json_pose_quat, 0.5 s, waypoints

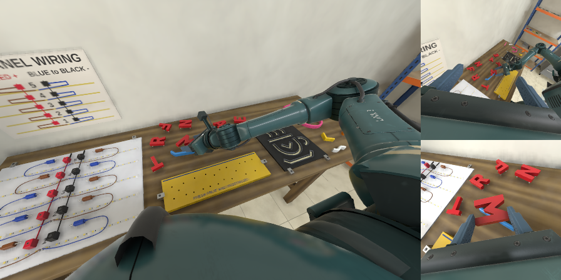R 497 -87 92, 64 45 -62, 57 -82 -1, 66. L 449 307 511, 38 -83 -40, -90 -43 5, 110. Base. Head -20 46. Camera 105 -28 508, 65 -24 -72, -35 -94 0
{"right": {"position": [0.497, -0.087, 0.092], "rotation": [0.132, -0.860, -0.267, -0.416], "gripper": 0.066}, "left": {"position": [0.449, 0.307, 0.511], "rotation": [0.307, 0.717, -0.434, 0.451], "gripper": 0.110}, "base": [0.000, 0.000, 0.000], "head": [-0.356, 0.798]}

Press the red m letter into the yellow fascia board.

{"right": {"position": [0.419, -0.048, 0.088], "rotation": [0.248, -0.742, -0.510, -0.359], "gripper": 0.056}}
